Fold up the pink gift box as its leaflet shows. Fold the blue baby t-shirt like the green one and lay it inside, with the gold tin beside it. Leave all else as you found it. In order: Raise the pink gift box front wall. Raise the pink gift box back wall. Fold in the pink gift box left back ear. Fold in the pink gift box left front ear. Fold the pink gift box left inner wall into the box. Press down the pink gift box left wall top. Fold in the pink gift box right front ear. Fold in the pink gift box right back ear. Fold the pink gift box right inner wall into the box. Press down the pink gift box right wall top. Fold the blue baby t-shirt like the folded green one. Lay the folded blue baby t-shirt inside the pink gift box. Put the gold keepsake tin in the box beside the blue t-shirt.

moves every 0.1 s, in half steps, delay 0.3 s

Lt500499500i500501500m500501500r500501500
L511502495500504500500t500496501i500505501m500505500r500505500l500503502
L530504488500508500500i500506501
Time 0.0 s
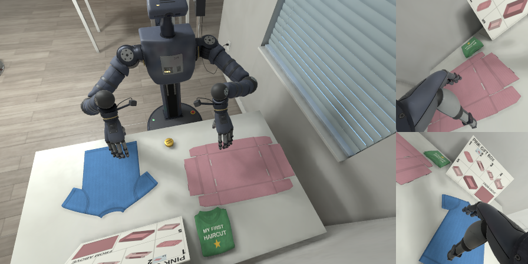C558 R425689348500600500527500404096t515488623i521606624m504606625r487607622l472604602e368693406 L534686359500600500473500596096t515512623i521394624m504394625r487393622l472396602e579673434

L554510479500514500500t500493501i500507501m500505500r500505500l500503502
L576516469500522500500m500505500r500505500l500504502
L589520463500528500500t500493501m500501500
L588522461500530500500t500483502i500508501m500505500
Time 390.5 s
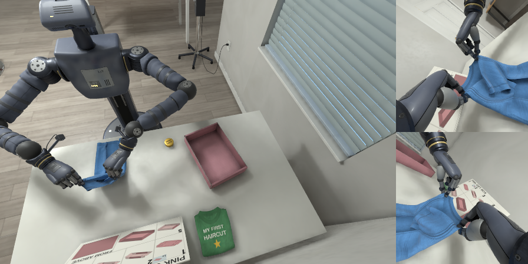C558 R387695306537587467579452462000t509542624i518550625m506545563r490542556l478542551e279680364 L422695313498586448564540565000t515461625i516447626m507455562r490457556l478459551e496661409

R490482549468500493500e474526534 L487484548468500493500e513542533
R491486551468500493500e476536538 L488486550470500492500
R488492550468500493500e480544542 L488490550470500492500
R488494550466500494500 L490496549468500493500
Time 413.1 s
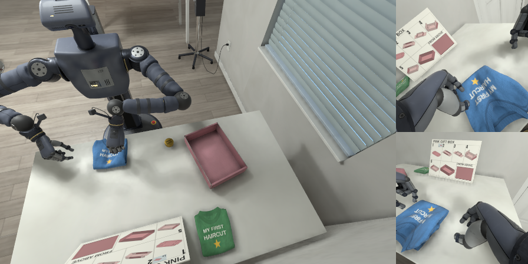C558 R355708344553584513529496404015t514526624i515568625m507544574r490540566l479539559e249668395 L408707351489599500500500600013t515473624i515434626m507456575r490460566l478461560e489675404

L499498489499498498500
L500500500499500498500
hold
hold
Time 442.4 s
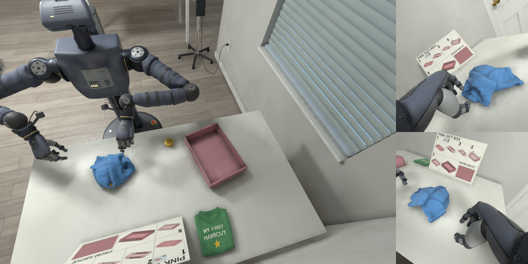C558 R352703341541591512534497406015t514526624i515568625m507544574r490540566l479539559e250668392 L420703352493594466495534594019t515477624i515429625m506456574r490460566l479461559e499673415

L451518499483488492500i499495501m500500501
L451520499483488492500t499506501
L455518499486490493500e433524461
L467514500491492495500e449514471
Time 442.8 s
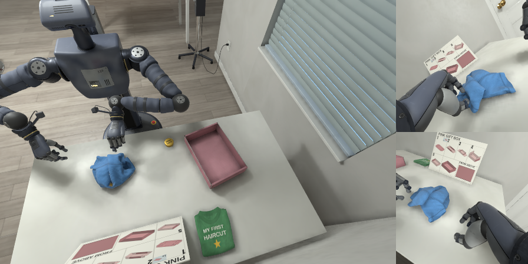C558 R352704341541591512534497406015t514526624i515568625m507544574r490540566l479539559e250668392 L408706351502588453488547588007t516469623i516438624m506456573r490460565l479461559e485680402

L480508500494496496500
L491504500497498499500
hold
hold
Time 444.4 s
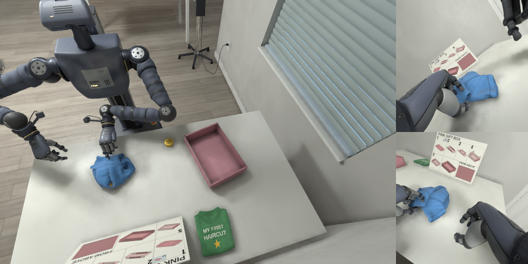C558 R352703341541591512534497406015t514526624i515568625m507544574r490540566l479539559e250668392 L399715347511582444484557580016t515475624i515432625m506456574r490460566l479461559e471688394

Lt500495500i500505500
hold
Lt500496500i500505500
Lt500497500i500505500
Lt500497500i500505500
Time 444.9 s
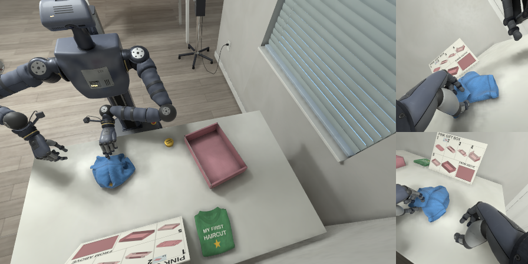C558 R352703341541591512534497406015t514526624i515568625m507544574r490540566l479539559e250668392 L399715346511582444484557580013t515473624i515434625m506456574r490460566l479461559e471688394

Lt500497500i501505500
Lt500496500i501505500
Lt500496500i501505500
Lt500496500i500505500
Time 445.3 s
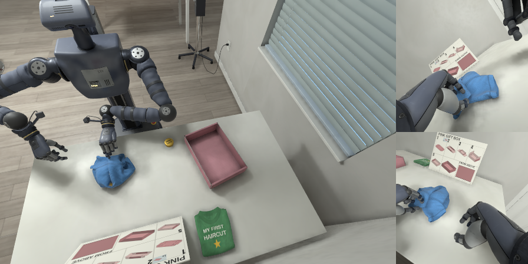C558 R352703341541591512534497406015t514526624i515568625m507544574r490540566l479539559e250668392 L399715346511582444484557580004t515468624i516441626m506456574r490460566l479461559e471688394

Lt500496500i500505499
Lt500496500i501506499
Lt500496500i501505499
Lt500496500
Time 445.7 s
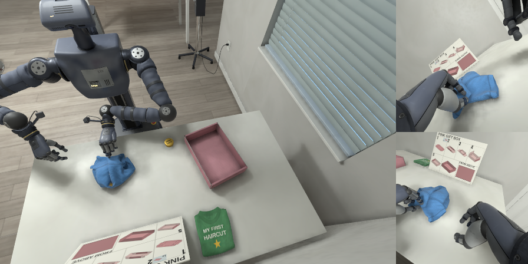C558 R352703341541591512534497406015t514526624i515568625m507544574r490540566l479539559e250668392 L399715346511582444484557580000t515463624i516446626m506456574r490460566l479461559e471688394

Lt500495500i501504499
Lt500493500i500504499
Lt500493499
Lt500493499i500501500
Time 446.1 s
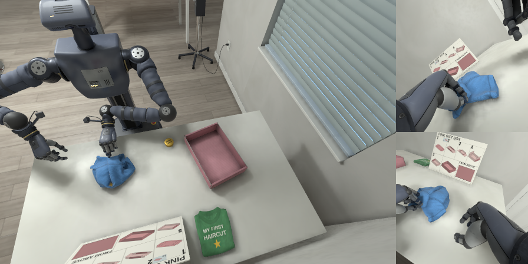C558 R352703341541591512534497406015t514526624i515568625m507544574r490540566l479539559e250668392 L399715346511582444484557580000t515461625i517449625m506456574r490460566l479461559e471688394

Lt501492497i501507498m500500499
Lt502486495i503514495m500500497r500500497l500500498
Lt503480491i504520491l501500497
Lt502479491i503520491m500500497r500500497
Lm500500497r500500497l501499497
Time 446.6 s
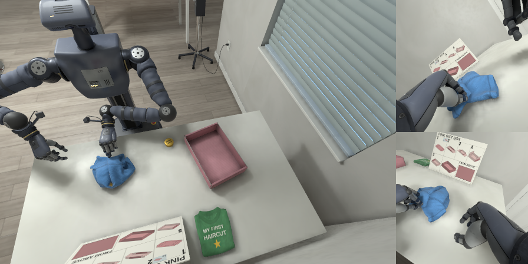C558 R352703341541591512534497406015t514526624i515568625m507544574r490540566l479539559e250668392 L399715346511582444484557580000t514459626i517448626m506456574r490460566l479461559e471688394

Lm500500497l500500498
L501498502503500501500t503486494i502514494m500500499r500500499l500500499
L502496504507500501500t502501498i499500498m500500503r500500502l500500502
L503494505515500504500t502513500i498484501m500500505l500501503e504490498
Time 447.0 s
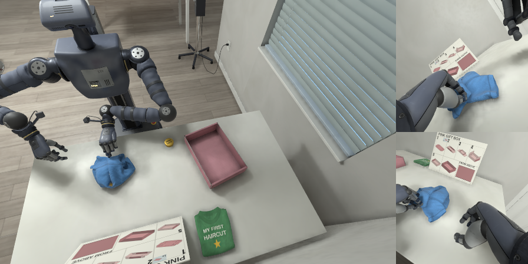C558 R352703341541591512534497406015t514526624i515568625m507544574r490540566l479539559e250668392 L399715346511582444484557580000t513457625i517449625m506456570r490460562l479460556e471688394

L505494506522498505500t501514500i498485500r500500502
L505494506527498505500r500500502l500500502
L504496505527498505500t500506500m500500501r500500502
L505498502525498506500i500498500r500500502l500500502
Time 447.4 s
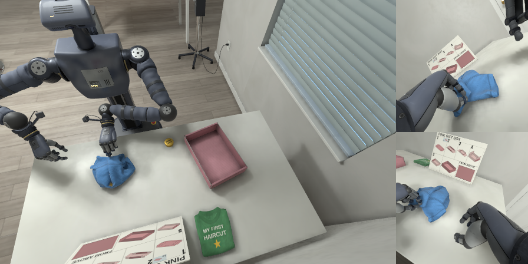C558 R352704341541591512534497406015t514526624i515568625m507544574r490540566l479539559e250668392 L399714347509586451482550585000t515464624i516442625m506456573r490460563l479461557e471687394

L506498499525498506500
L506500499527500505500e506488499
L505502497527500505500
L506504495525498506500
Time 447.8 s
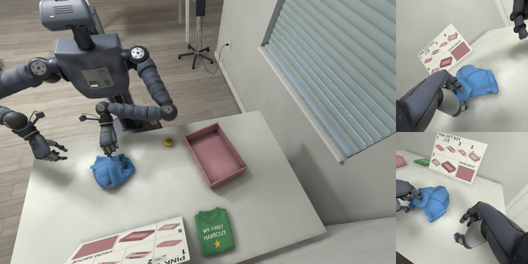C558 R352703341541591512534497406015t514526624i515568625m507544574r490540566l479539559e250668392 L400714349506595468479532592012t515473624i515434625m506456574r490460565l478461559e472686394

L506506495525498506500
L505506496520498506500
L503506496515498504500
hold
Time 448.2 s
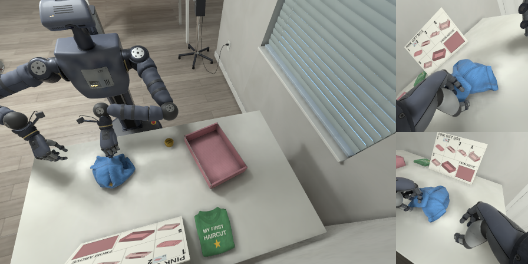C558 R352703341541591512534497406015t514526624i515568625m507544574r490540566l479539559e250668392 L401715349503599487478513597013t515473624i515434625m506456574r490460566l478461560e473685394

hold
L502502499500494500500
L505506497500488500500
L506512495500480500500
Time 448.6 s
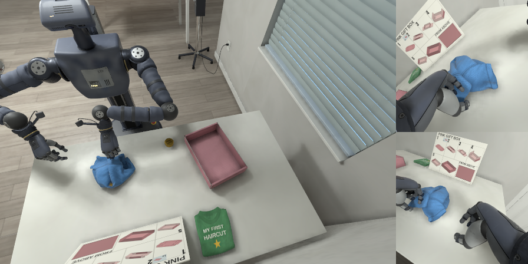C558 R352704341541591512534497406015t514526624i515568625m507544574r490540566l479539559e250668392 L402716349501600497477504597013t515473624i515434625m506456574r490460566l478461560e473685394

L508516494500474500500
L507518497500480500500
L504520498500488500500
L502516499
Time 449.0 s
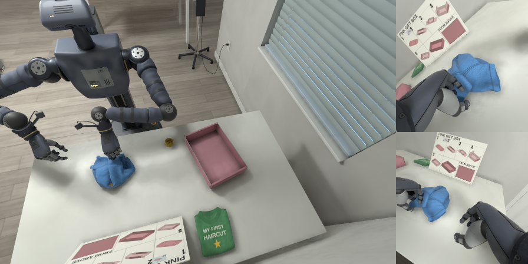C558 R352703341541591512534497406015t514526624i515568625m507544574r490540566l479539559e250668392 L403718348501600497466503594013t515473624i515434625m506456574r490460566l478461560e471686394

L502512499
hold
hold
hold
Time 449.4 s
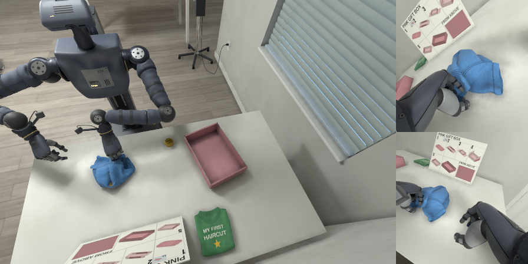C558 R352703341541591512534497406015t514526624i515568625m507544574r490540566l479539559e250668392 L404721347501600497459503591013t515473624i515434625m506456574r490460566l478461560e469689394

Lt500496500i500503500
Lt500495500i500504500
hold
Lt500496500i500504500
Lt500496500i500504500
Li500505500
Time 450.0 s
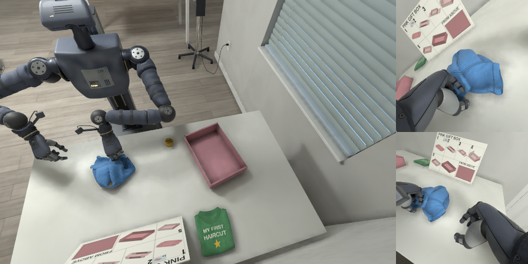C558 R352703341541591512534497406015t514526624i515568625m507544574r490540566l479539559e250668392 L404722347501600497459504591010t515471624i515435625m506456574r490460566l478461560e469689394

Lt500496500i501505500
Lt500496500i501505500
Lt500496500i501505500
Lt500496500i501505500
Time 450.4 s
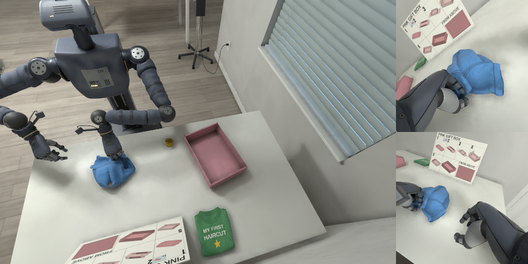C558 R352703341541591512534497406015t514526624i515568625m507544574r490540566l479539559e250668392 L404722347501600497459504591003t515466624i515440625m506456574r490460566l478461560e469689394

Lt500496500i501505499
L501504502t500496500i501506499
L501506502t500495500i500505499
Lt500494500i500505499
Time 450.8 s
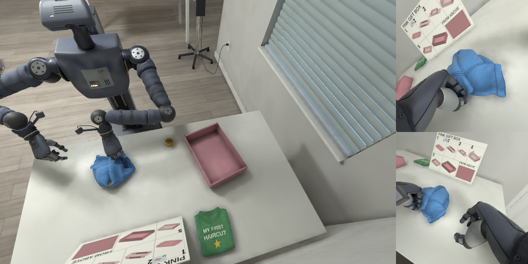C558 R352703341541591512534497406015t514526624i515568625m507544574r490540566l479539559e250668392 L404722347501600496459504591000t515461624i516445626m506456574r490460566l478461560e469689394

Li501505498
Lt500494498
Lt501487495i502514495m500500498r500500498l501499498
Lt502480492i503520491m500500497r500500497
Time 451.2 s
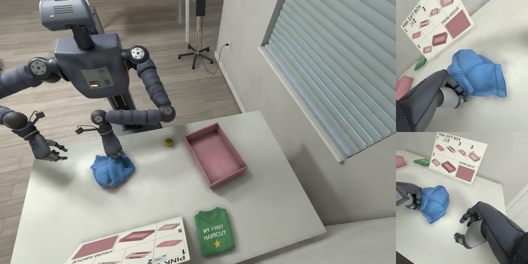C558 R352703341541591512534497406015t514526624i515568625m507544574r490540566l479539559e250668392 L404722347501600496459504591000t515459625i516448626m506456574r490460566l478461560e470689394

Lt503478491i504522490m500500497l501499497
Lm500500497r500500497l501500497
Lm500500497r500500497
Lm500500497r500500497l500500498
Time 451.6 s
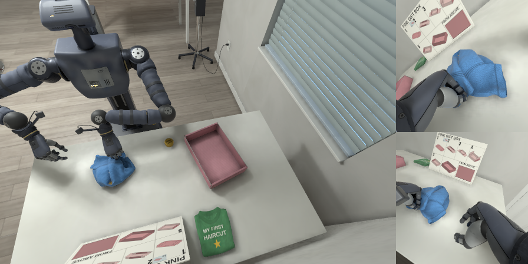C558 R352703341541591512534497406015t514526624i515568625m507544574r490540566l479539559e250668392 L404722347501600496459504591000t514458625i517449626m506456573r490460564l479461558e470689394

Lt504478492m500500497r500500497l500500498
L501498502499502498500m500500497l500500498
L504488503496502497500m500500497r500499497l500499498
L509476505491504495500m500500497l500499498
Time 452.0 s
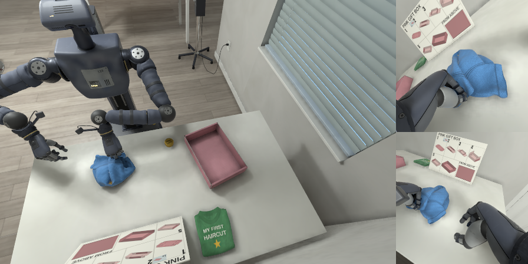C558 R352703341541591512534497406015t514526624i515568625m507544574r490540566l479539559e250668392 L404722347501600496459504591000t513458625i517450625m506456569r491460560l479460555e470689394

L512466507489506494500m500500497l500499498
L515470508489508494500m500499498r499499499
L517480508489506494500m500499498r499499499l500499499
L521488508489504496500r499499499l500499499
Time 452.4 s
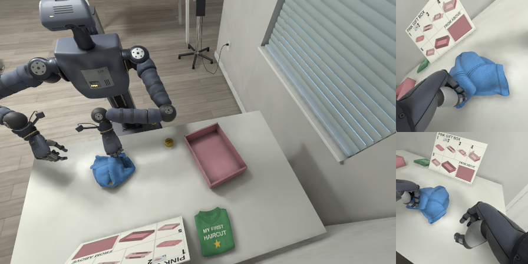C558 R352704341541591512534497406015t514526624i515568625m507544574r490540566l479539559e250668392 L405719348503600493460507592000t513458625i517450625m506456565r491459558l479460553e470688394

L524490509491504495500t503488495i502510496m500499500r500498500
L527492511491504495500m500500502r500499501l500500501
L529494511492504497500t503492497i501507498m501500500r500499500l500500499
L532496512492504497500t502496498i500504499m500501502r500500501l501501501e538486524
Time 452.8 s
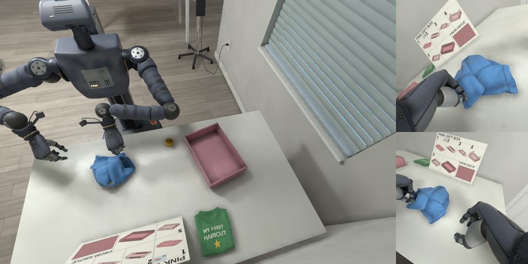C558 R352703341541591512534497406015t514526624i515568625m507544574r490540566l479539559e250668392 L409714349506598484465517592000t513458625i517450625m506455563r490458556l478458551e475686396

L536496512490504498500m500501503r500501502l501501502e541490532
L539494513490504498500t501496498i500504498m500501504r500501504l501501504e541492536
L541498516492504497500i501504499m500501504e543492540
L543498515491504495500t501495498i501503499
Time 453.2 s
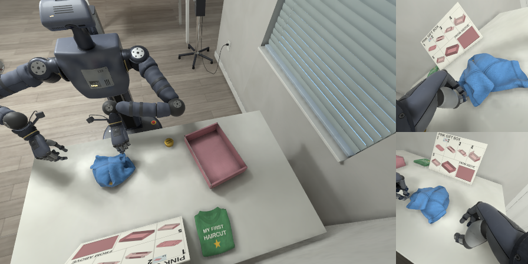C558 R352703341541591512534497406015t514526624i515568625m507544574r490540566l479539559e250668392 L415713351508597478468523592000t514458625i517448626m507455564r490457557l478458551e482684400

L544498515492504497500t501497499i500499500m500500503r500501502l500501502
L536500512495504498500t501495498i500501499r500501502l500501502
L524500509495502498500t501497499i500499500m500500502r500501502l500501502
L511500504m500500502r500500502l501500502
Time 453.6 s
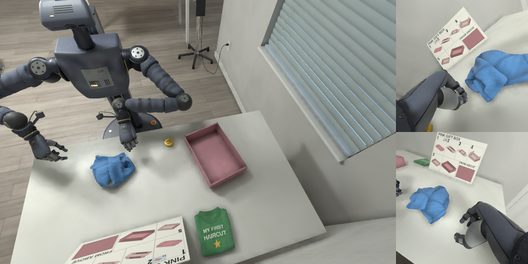C558 R352703341541591512534497406015t514526624i515568625m507544574r490540566l479539559e250668392 L425712354510595470472531591000t513460624i518450625m507457569r490458561l479460555e491682409

L505500502m500500502r500500502
hold
L500500500
hold
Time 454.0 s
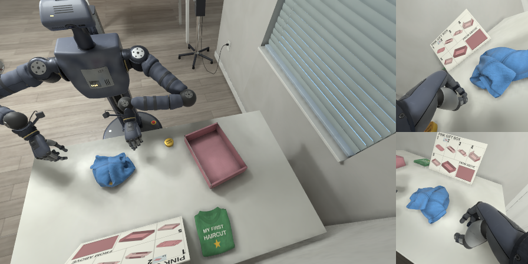C558 R352703341541591512534497406015t514526624i515568625m507544574r490540566l479539559e250668392 L429712355510594467474534590000t513461625i518451625m507457571r490459563l479461557e496681415

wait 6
Li500498501
hold
Li500498500
Lt501494498i501502499m500500499r500500499l500500499
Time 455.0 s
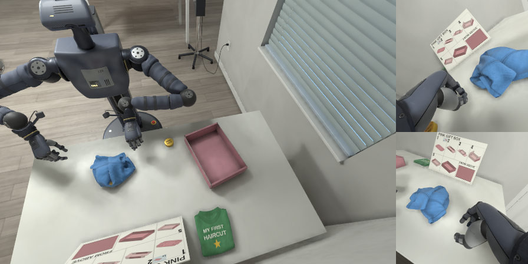C558 R352703341541591512534497406015t514526624i515568625m507544574r490540566l479539559e250668392 L429712355510594467474534590000t514461625i518451625m507456572r490459564l479460558e496681415

L498500501502502499500t501496498i501501499
L495500498502508499500t501503499i499493501m499500500r500501500l500500501
L491498495504516500500t500511500i499484502m500500502r500500502
L487498495506526499500t501513500i499481501m500500503l500500502
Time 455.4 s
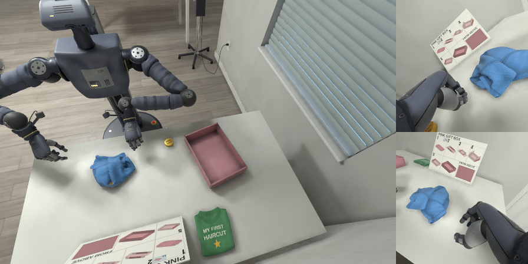C558 R352703341541591512534497406015t514526624i515568625m507544574r490540566l479539559e250668392 L429712355510594467474534590000t514461624i518450625m507456572r490459564l479460558e496681415

L484500494508532498500i498484500r500500502
L481500493511534499500t500505500i498493498
L481500491511534499500t500501500e516474510
L482500491511534499500t500499500
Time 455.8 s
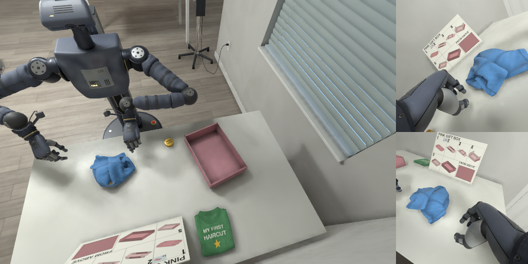C558 R352703341541591512534497406015t514526624i515568625m507544574r490540566l479539559e250668392 L427712355506595470488531594009t514471624i517437628m506456574r490459565l479461559e498680417

L481500493511534499500
L484500494509534500500i499500500
L483500492508534498500
L481500493508534498500t500499500
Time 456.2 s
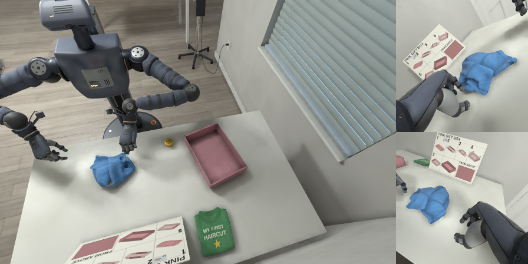C558 R352704341541591512534497406015t514526624i515568625m507544574r490540566l479539559e250668392 L423712353501597476509524597014t514474624i516433626m506456574r490460566l479461559e501675419

L481502493511534499500
L481502493511534499500
L481502493509534500500
L481502493508534498500e495478485
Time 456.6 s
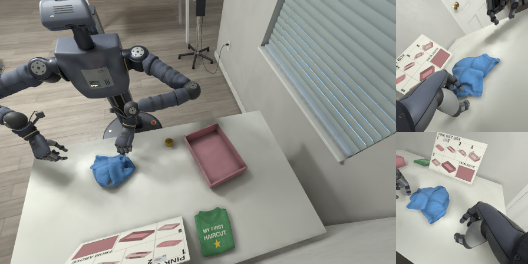C558 R352703341541591512534497406015t514526624i515568625m507544574r490540566l479539559e250668392 L418712352497599484537516592013t515473624i515433626m506456574r490460566l479461559e501671419

L483504492507534497500
L481504493505534496500
L482508495505534496500
L483512497505534496500
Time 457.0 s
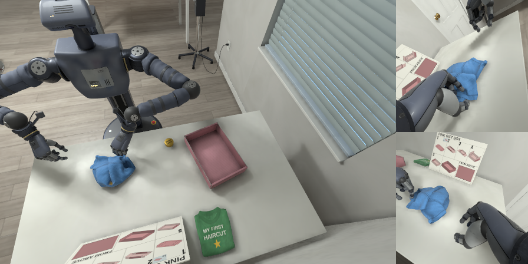C558 R352703341541591512534497406015t514526624i515568625m507544574r490540566l479539559e250668392 L414713351495600492559509580013t515472624i515433626m506456574r490460566l479461559e501668416

L485512496505532496500
L489510496503524496500
L493506499502514499500
L496502502502506499500
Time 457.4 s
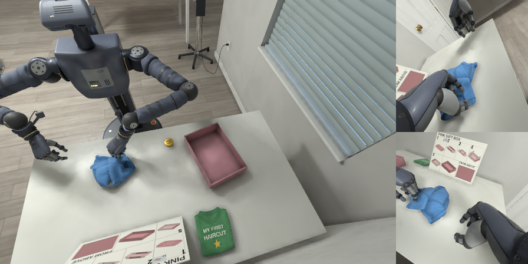C558 R352703341541591512534497406015t514526624i515568625m507544574r490540566l479539559e250668392 L411715350497600497577504563013t515472624i515433626m506456574r490460566l479461559e498666412

L500500500
hold
hold
L500504500
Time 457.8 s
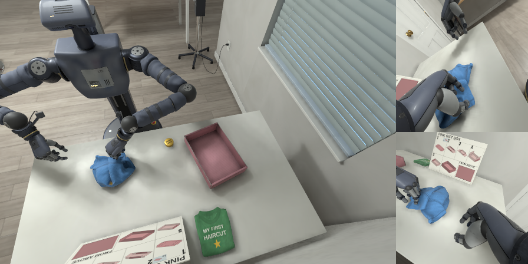C558 R352703341541591512534497406015t514526624i515568625m507544574r490540566l479539559e250668392 L409716350498600498583502556013t515472624i515433626m506456574r490460566l479461559e496666409

L498508501
L497514499
L497518499
L497520499
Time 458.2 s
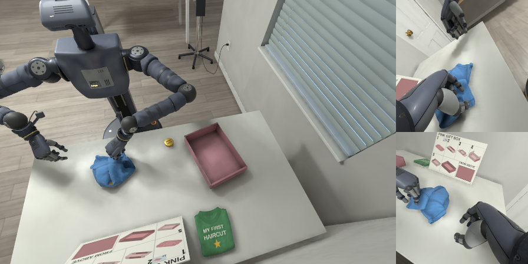C558 R352703341541591512534497406015t514526624i515568625m507544574r490540566l479539559e250668392 L410717349498600498583502556013t515472624i515433626m506456574r490460566l479461559e496666409

L498520501i500501500
L498516501
L497510499
hold
